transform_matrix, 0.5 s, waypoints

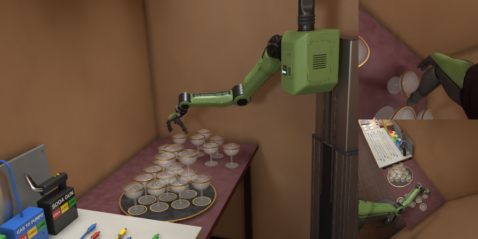R 484 -579 141, -26 -22 -94, 66 -75 0, 93, tips 14 -8 124, 24 101 125, 7 101 125, -10 40 66. Base. Camera 829 1385 774, -17 -95 -28, -98 20 -8
matrix: 0.707 0.657 -0.261 0.484 0.619 -0.754 -0.221 -0.579 -0.342 -0.005 -0.940 0.141; gripper: 0.093; thumb: 0.014 -0.008 0.124; index: 0.024 0.101 0.125; middle: 0.007 0.101 0.125; ring: -0.010 0.040 0.066
base: 0.000 0.000 0.000

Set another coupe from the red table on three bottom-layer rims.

matrix: 0.717 0.646 -0.263 0.481 0.607 -0.763 -0.221 -0.589 -0.343 -0.001 -0.939 0.139; thumb: 0.014 -0.008 0.125
